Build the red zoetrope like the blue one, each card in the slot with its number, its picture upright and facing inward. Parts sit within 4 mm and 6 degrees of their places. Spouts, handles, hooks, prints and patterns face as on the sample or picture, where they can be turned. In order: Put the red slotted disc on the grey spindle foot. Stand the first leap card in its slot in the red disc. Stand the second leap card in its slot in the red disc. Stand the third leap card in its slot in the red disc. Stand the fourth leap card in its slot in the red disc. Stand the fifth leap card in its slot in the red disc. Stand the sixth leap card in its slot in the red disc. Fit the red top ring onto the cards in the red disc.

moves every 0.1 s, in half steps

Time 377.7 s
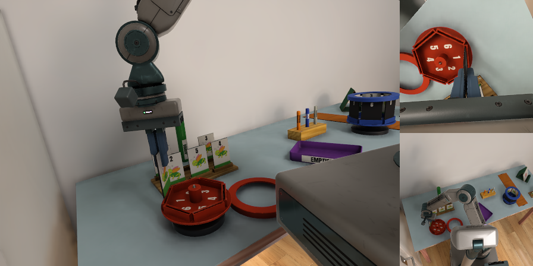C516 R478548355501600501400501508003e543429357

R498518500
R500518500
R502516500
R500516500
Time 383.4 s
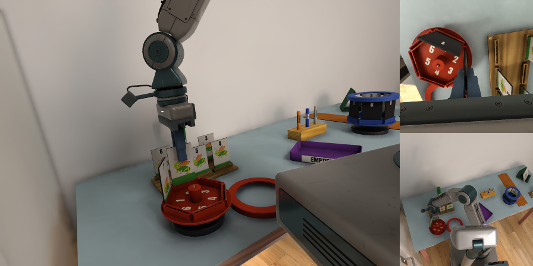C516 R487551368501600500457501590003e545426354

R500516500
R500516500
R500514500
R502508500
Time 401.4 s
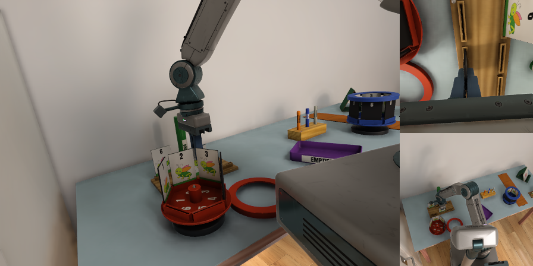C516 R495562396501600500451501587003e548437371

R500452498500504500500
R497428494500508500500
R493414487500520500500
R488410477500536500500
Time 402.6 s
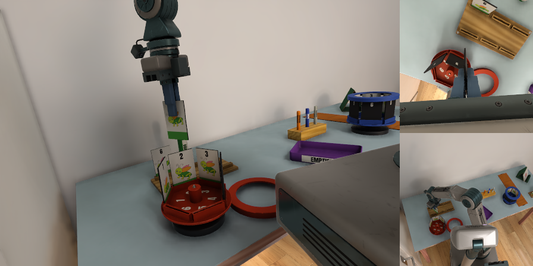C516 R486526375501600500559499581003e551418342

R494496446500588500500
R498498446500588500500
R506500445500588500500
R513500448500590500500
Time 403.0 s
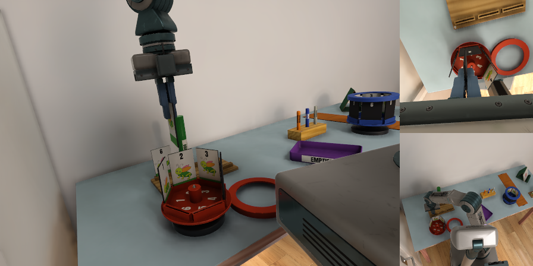C516 R485525364501600500596499528003e551415334

R517502448500590500500
R521506448500588500500
R527512447500588500500
R531520450500586500500
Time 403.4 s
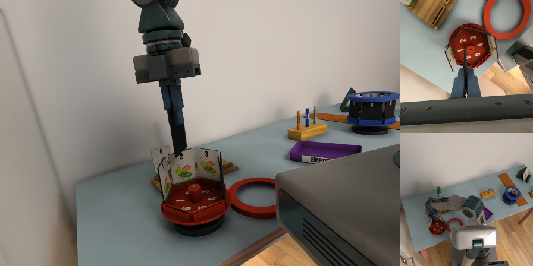C516 R490527352501600500593499464003e553412326

R533532452500584500500
R533544452500580500500
R530554459500570500500
R525566467500558500500
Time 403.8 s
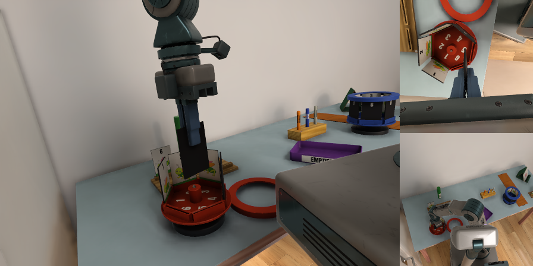C516 R497535343501600500558499418003e553412322

R518566478500540500500
R509552489500518500500
R504530498500506500500
R500512500
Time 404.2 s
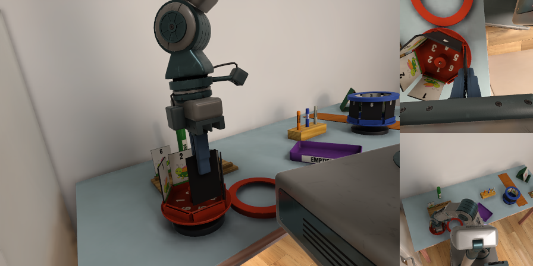C516 R500547340502600500542499409003e546415323

hold
hold
hold
R500506502500498502500
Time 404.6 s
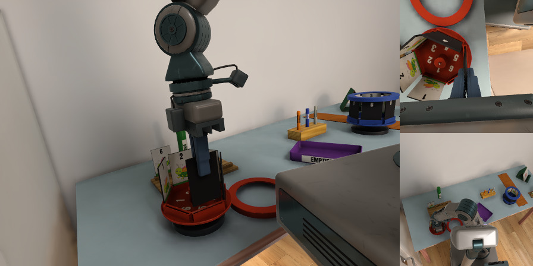C516 R499547340501600500542499409003e546415323

R500514502
R500518500
R500518500
R500516500
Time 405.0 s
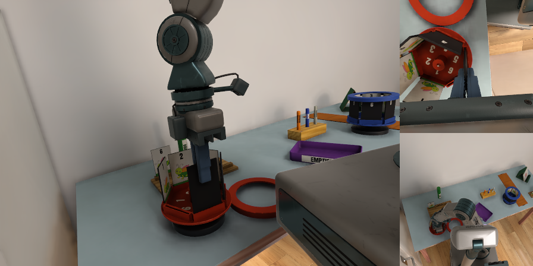C516 R499551340501600500542499409003e543416324

R500516500
R500516500
R500514500
R500508500
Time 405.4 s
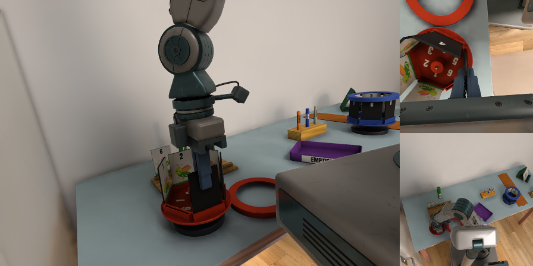C516 R499554340501600500542499409003e541418325

hold
hold
R500500500
R500500500500500500527
hold
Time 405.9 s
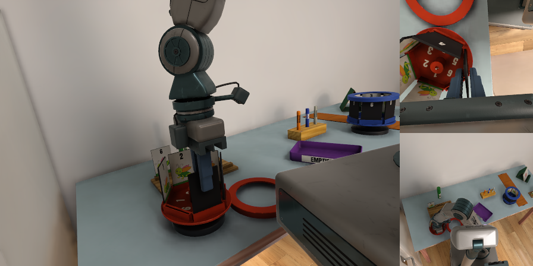C516 R499554340501600500542499409026e540418325

hold
hold
R500498500
R500486500
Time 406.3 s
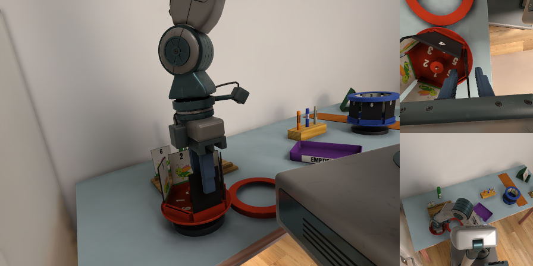C516 R499554340501600500542499409030e540418325

R500468500
R500446504
R497430510
R485430534
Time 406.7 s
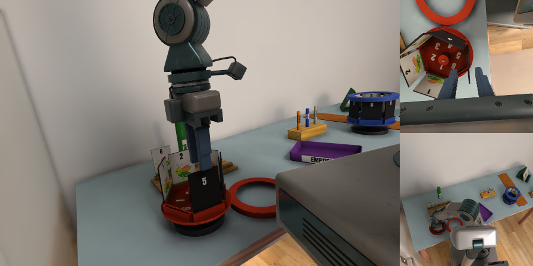C516 R499541341500600500542500409030e549414322

R472442559500498498500
R462468580500496498500
R457488591
R456500595500496500500
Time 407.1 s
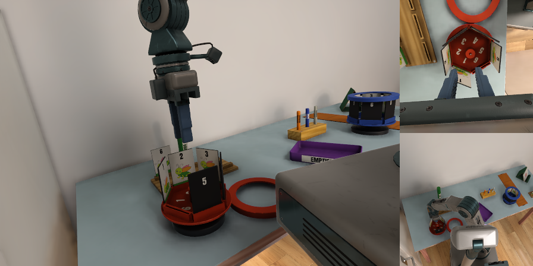C516 R490535359501600499544499410030e547415327

R456504597
R456510595500496500500
R456514595
R458518595502498502500e462546560
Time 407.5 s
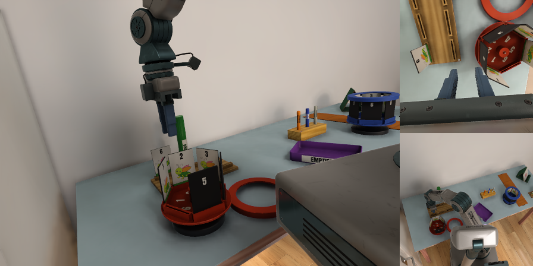C516 R480538379502600499546498411030e538423338

R458522593502496502500
R459530591
R459538587500498500500
R466550574502498500500
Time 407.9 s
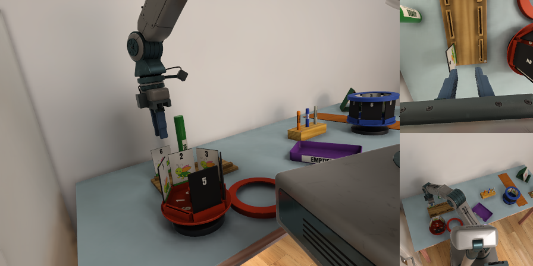C516 R471545398502600499548498412030e529435351

R474560555
R485568530
R495568511500498502500
R500556500
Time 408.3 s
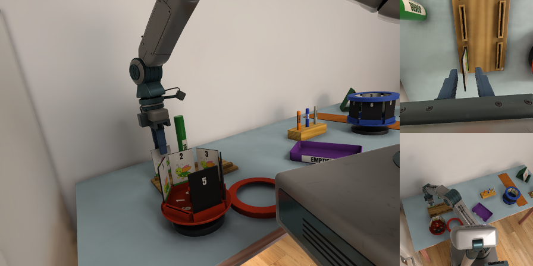C516 R469559404501600499549499413030e523447358

R502538498
R500520498
R500506500
hold
hold
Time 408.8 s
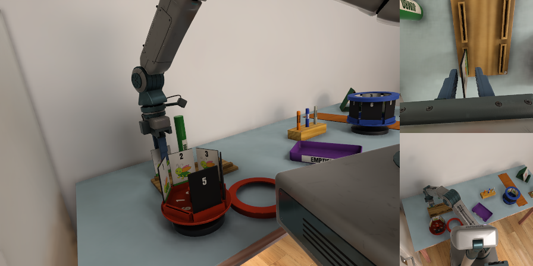C516 R469563404501600500550499413030e521449359

R500500500500500500470
hold
hold
hold
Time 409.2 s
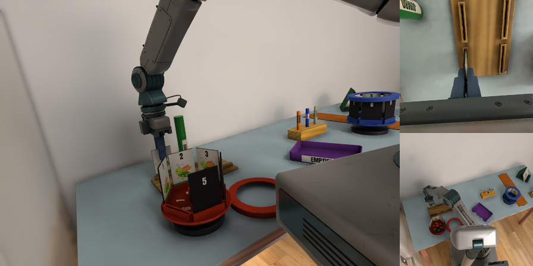C516 R469563404501600500550499413003e521449359

R502496500
R502482500
R502464498
R501436494500496500500
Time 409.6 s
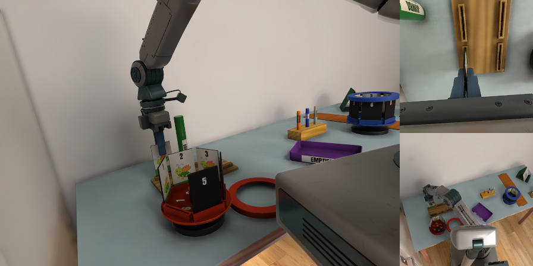C516 R469559403501600500550499413003e523447358

R503412486500486500500
R509402469500472500500
R513406450500456498500
R515416436500442498500
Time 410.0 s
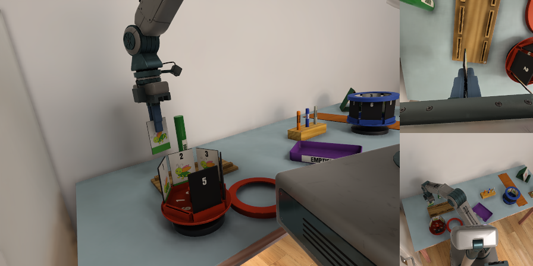C516 R471538396501600500570500429003e530435351

R516428426500432500500
R521442417498424500500
R523452411498418498500
R522466407500414498500
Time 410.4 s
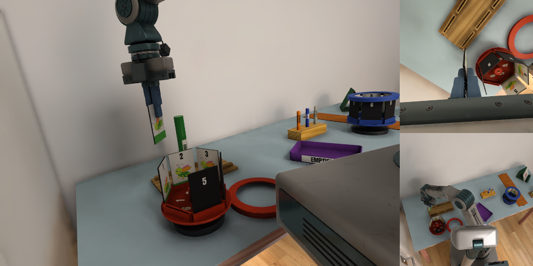C516 R475526378501600500598499479003e541423343

R522476403500410498500
R524488401498408498500
R524496401498408500500
R524502403500410500500
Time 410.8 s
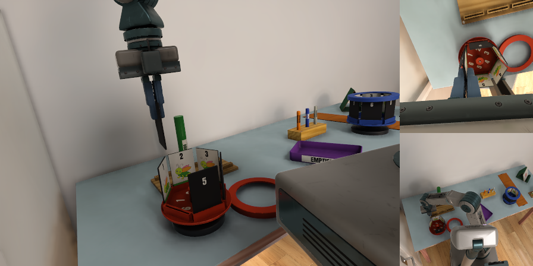C516 R480523356501600500589499545003e550416335

R522510407500414498500e524486481
R518534426500430498500e504498498
R513562448498450500500
R505584469498472500500
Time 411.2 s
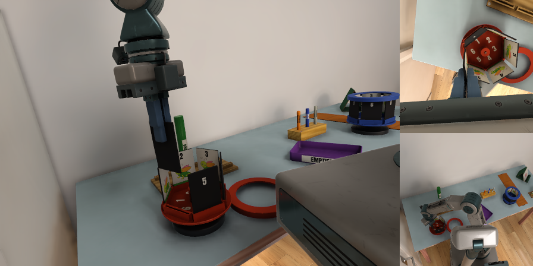C516 R484533342501600500559499581003e551415334

R501592490
R500574500
R500548500
R502522500
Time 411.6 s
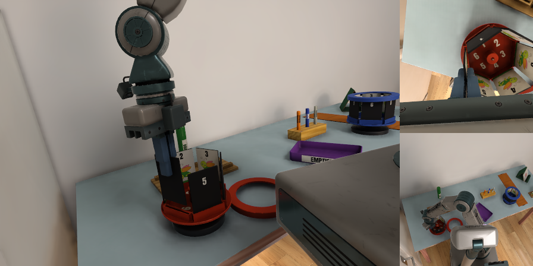C516 R484546341501600500558500581003e542421338

hold
hold
hold
R500508500
R502516502498498500500
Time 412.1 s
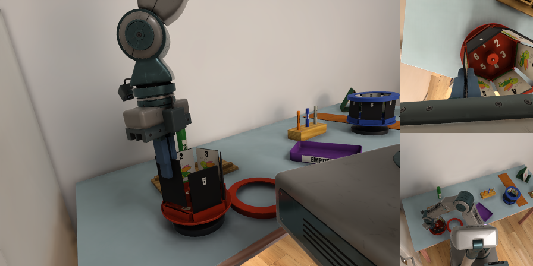C516 R484547341501600500558500581003e541421338

R502518502
R502516500
R500516498
R500516500
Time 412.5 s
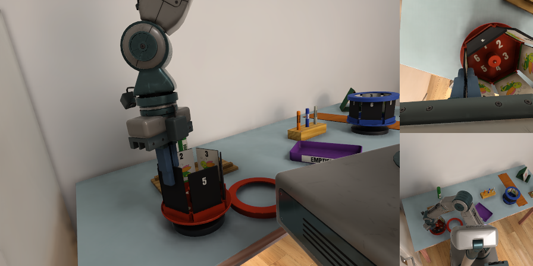C516 R484551341501600499557500582003e539423340

R500516502
R500514502
R500508500
hold
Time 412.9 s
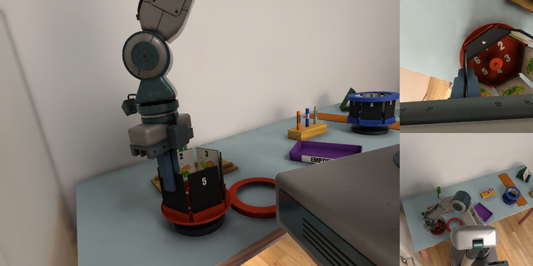C516 R484554342501600499557500582003e537424340

hold
R502500500500500500539
hold
R500500500
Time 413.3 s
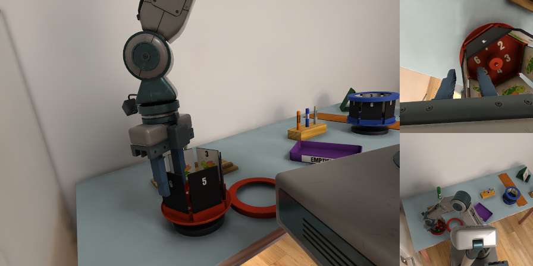C516 R485554341501600499557500582036e537424340

hold
R500498500
R500486500
R500470500
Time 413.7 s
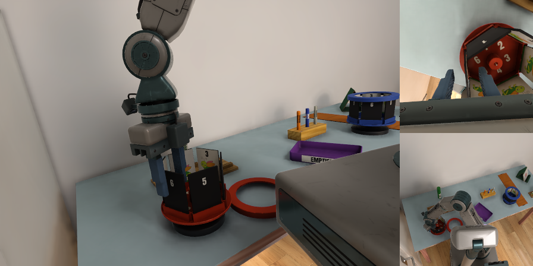C516 R484553342501600499557500582042e538424340

R502448500
R510434501500498500500
R533438505500492500500
R559456510500486500500
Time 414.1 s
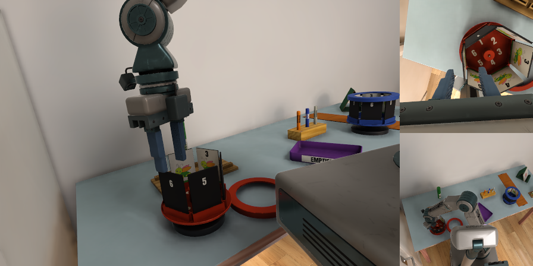C516 R486542342500600499556500583042e547417337

R582476515500482500500
R594494518500478498500
R600508518500476498500
R598520516500476500500
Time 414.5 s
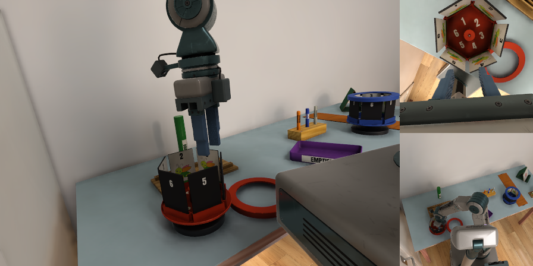C516 R506539346501600499542500591042e561412333

R590538517500478500500
R580558516500480498500
R562578512500484498500
R543588508502490500500
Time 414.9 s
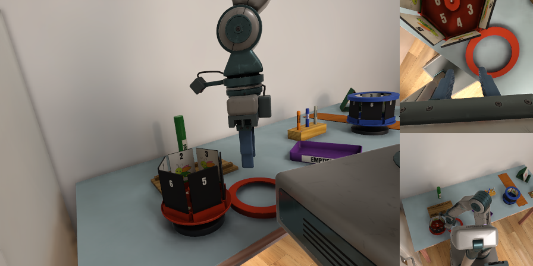C516 R522548349501600499529501596042e562413338

R523590504502494500500
R506584501
R500564500
R500542500
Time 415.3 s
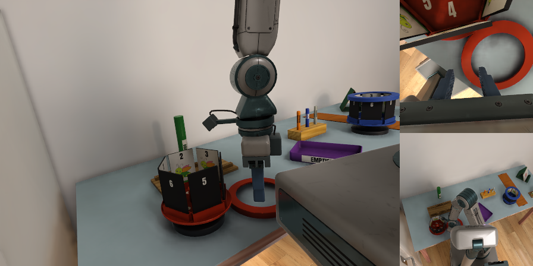C516 R526568349501600499525500597042e543422344

R502520500
hold
hold
hold
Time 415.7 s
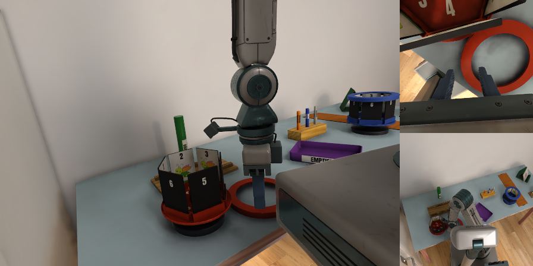C516 R527570349501600500525500597042e539424344

R498510500
R498522500
R498530500
R498532500
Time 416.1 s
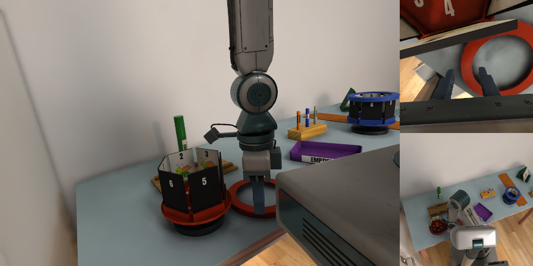C516 R526574349501600500525500597042e534428344

R500530502
R500522502
R500512500
hold
